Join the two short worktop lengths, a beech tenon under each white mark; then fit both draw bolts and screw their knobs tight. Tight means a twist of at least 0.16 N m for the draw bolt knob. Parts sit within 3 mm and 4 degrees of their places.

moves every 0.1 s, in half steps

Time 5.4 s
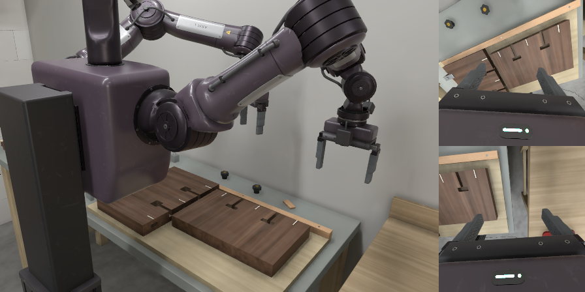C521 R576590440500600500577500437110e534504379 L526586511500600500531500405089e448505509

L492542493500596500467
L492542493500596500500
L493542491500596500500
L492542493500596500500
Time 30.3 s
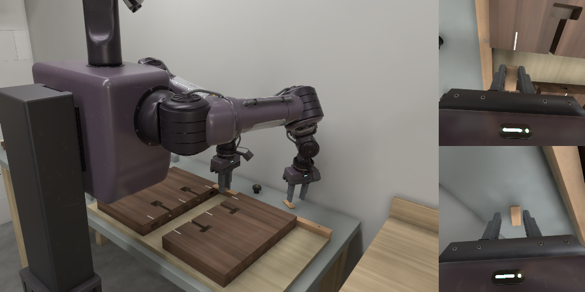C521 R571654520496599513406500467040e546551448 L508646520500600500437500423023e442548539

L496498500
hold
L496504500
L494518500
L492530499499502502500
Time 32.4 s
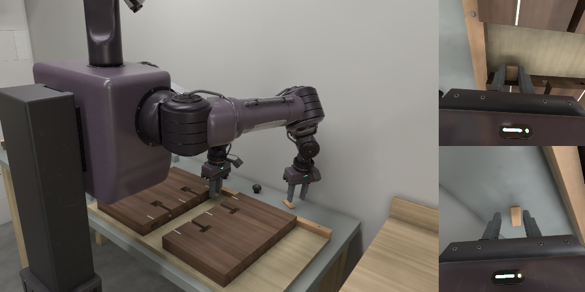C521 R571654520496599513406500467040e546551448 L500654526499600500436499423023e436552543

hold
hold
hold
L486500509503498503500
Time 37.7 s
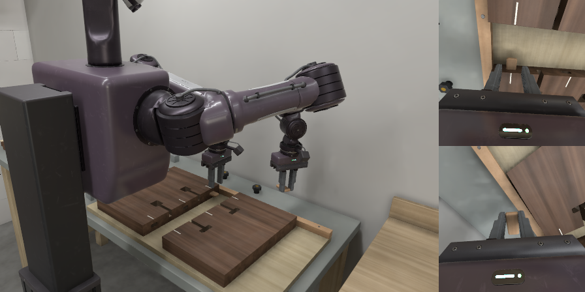C521 R557634501500600500406500465023e552535432 L500643526499600500436499423036e434546544

B490525467
B486537451
B484546441
B483551435
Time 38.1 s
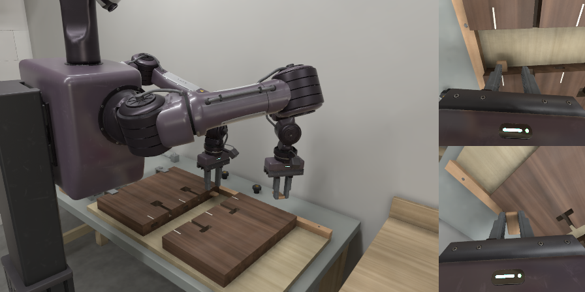C521 R549634486500600500402500481023e536535421 L496643520499600500424499435036e434546548

B483550435
B484546440
B486538450
B490527463
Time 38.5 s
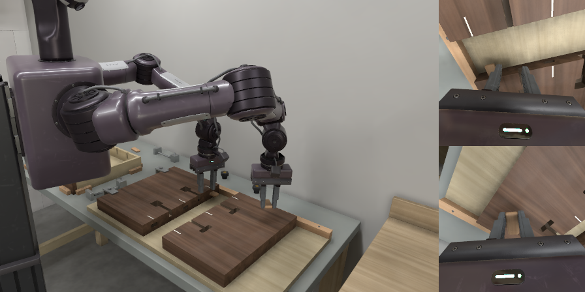C521 R538634472500600500400500498023e512535410 L492643515499600500414499449036e436546553

B495514480
hold
hold
hold
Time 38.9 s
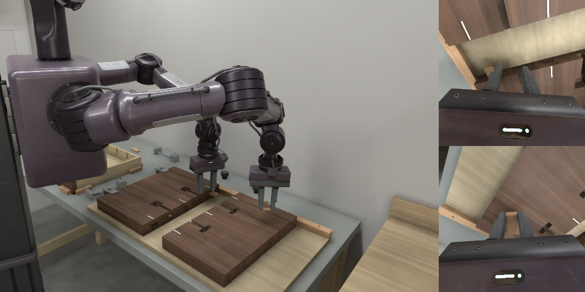C521 R538634470500600500400500500023e508535408 L492644514499600500413499450036e437546553

hold
R494494500500500500500
hold
hold
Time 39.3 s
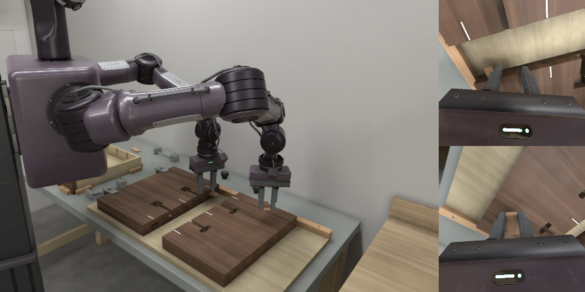C521 R537634470500600500400500500023e508535407 L492643514499600500413499450036e437546553

hold
hold
hold
R477500510503490499500 L479494526500500500504
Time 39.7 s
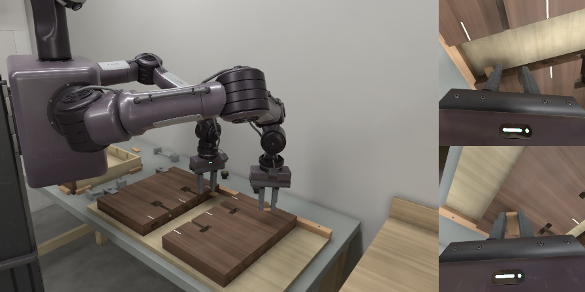C521 R537634470500600500400500499023e508535408 L491643514499600500413499451036e437546553

R453504520503480499500 L460492557500498500500
R436508530504472500500 L445490579
R425510537506466502500 L439490588498498499500
R421512535506462502500 L437488591500498500500e425488558
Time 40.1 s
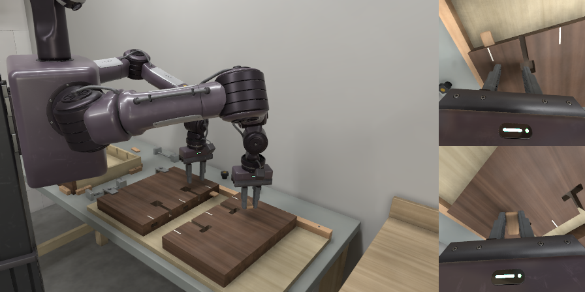C521 R525636476499600503402500480023e508536408 L482642529499600500414499449040e424545566

R422512533506462502500 L437488591500498500500e422484550
R424512534506464502500 L438488589500496500500e423486542
R424512534507464503500 L438490589
R424510534507464503500 L439490592
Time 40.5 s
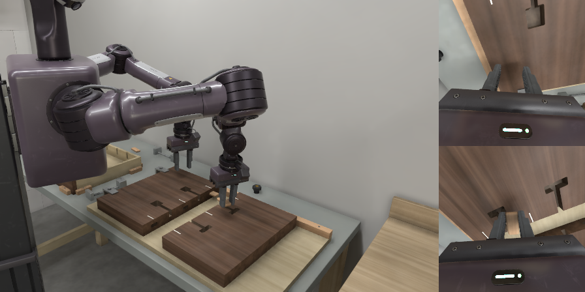C521 R506639485496600507413500450023e508536412 L467639552499600500415499447040e406542576

R422512533505464504500 L437490591502498501500
R422512533505464504500 L438492589502496501500
R425514532505464504500 L437496591500496500500e426498513
R436518526503468503500 L437498591
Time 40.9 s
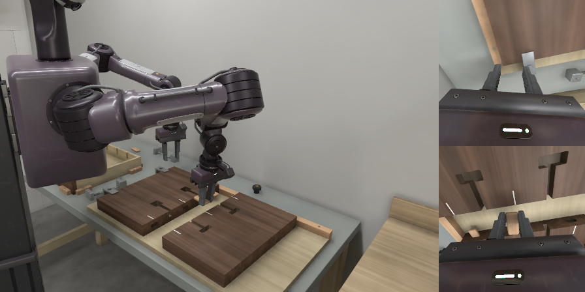C521 R492642492491599509428500431023e508538420 L455638570499600500416499446040e387541581

R449520518503476503500 L440498590500498500500
R472512510504488501500 L441504588
L439510588502496501500
L440514586e460506499
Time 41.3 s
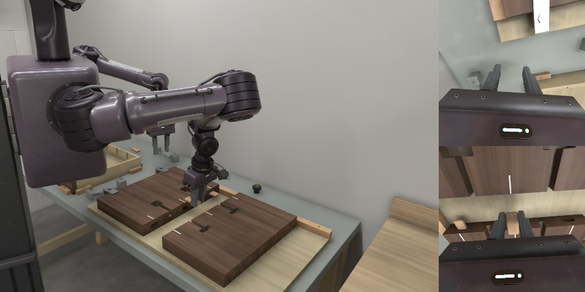C521 R485645495489599509436500423023e507540424 L440640593500600500417499444040e373544581

L439516588e468506498
L441516588500498500500e481506499
L441520588500496500500
L442520586
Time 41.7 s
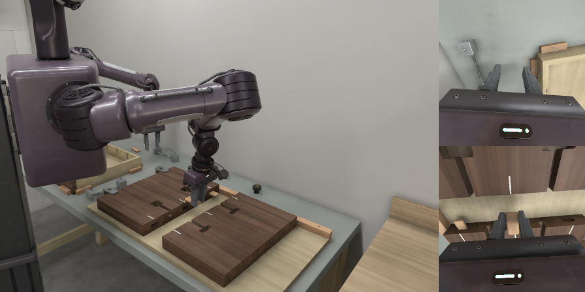C521 R485645495489599509436500423023e507540424 L427644613500600499418499443040e367545581

L440522586503498499500
L442520586503496499500
L442522586e525526503
L442522586
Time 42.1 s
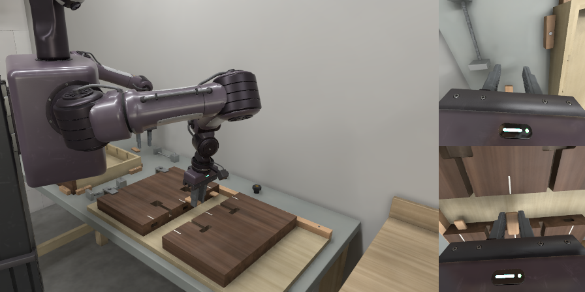C521 R485645494489599509436500423023e507540424 L414650632500600499419500441040e368549581

L441524582500498500500
L452516571
L461512553502498501500
L480506529
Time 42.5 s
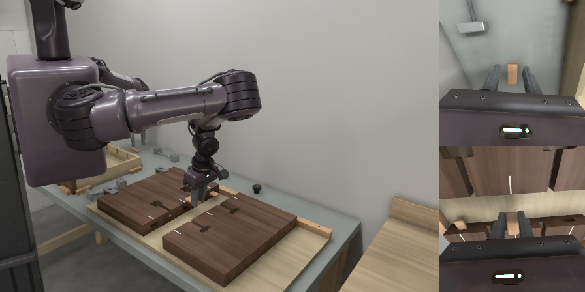C521 R485645495489599509436500423023e507540424 L404654647500600499420499440040e378554582

L493500506502498501500
hold
hold
hold
hold
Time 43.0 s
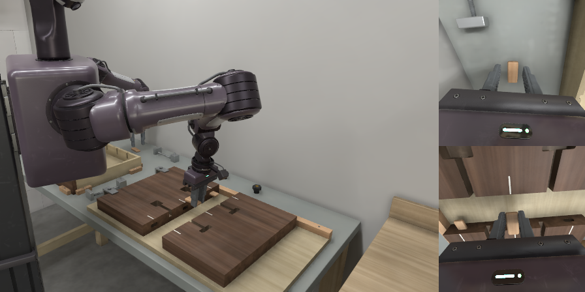C521 R485645494489599509436500423023e507540424 L404654647500600500420500440040e379555582

L499496493
R501500496 L499496491
L499496491
R501500496
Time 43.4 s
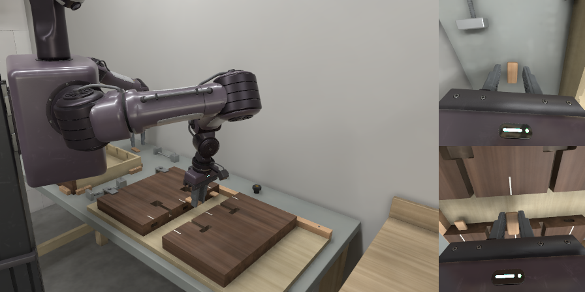C521 R485645494489599509436500423023e507540424 L404654647500600500420500440040e378555582

hold
hold
R497510497
R495524496
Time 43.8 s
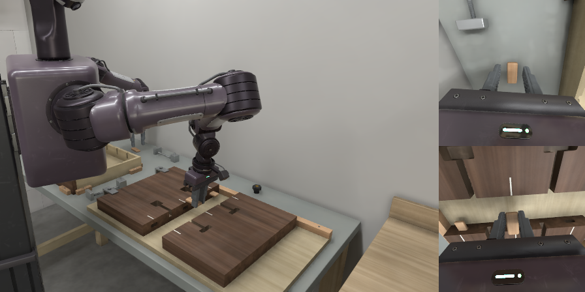C521 R485646494489599509436500423023e507541424 L404654647500600500420500440040e378555582

R495532496500498500500
R497532497
R497524497
R496514499
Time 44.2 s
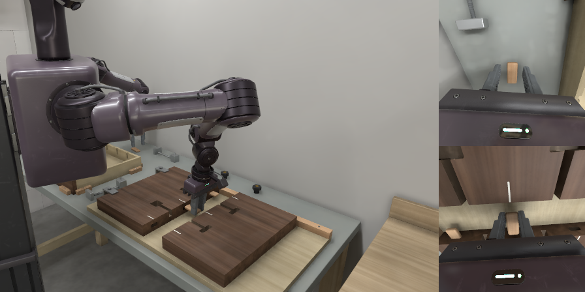C521 R485653494489599509437500423023e508544426 L405654647500600500420500440040e378555582

R496506500
R493502501
R490498504
R489496506501500503500
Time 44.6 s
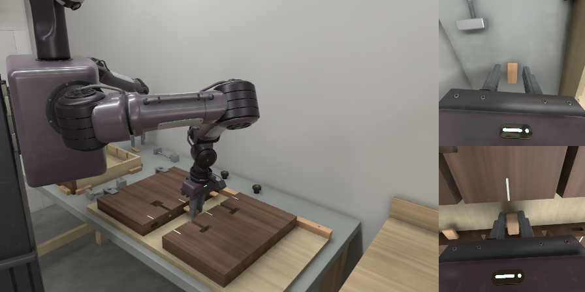C521 R483654495489599509437500423023e507545427 L404654647500600500420500440040e378555582

R486496509503500503500
R479494515505500504500
R472492521506500507500
R467492523
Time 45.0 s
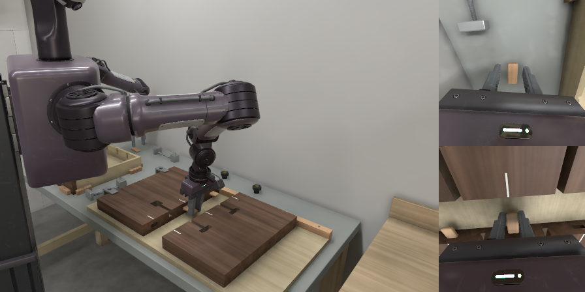C521 R482654496488599509436499423023e507546429 L405654646500600500420500440040e378555582

R463494528e498502516
R458494530506498507500e494504521
R457494532
R455494531
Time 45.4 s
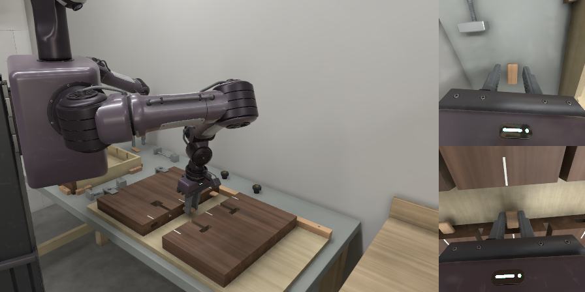C521 R479654499488599508436499423024e506546432 L405654646500600500420500440040e378555582

R461494527
hold
hold
R474494517
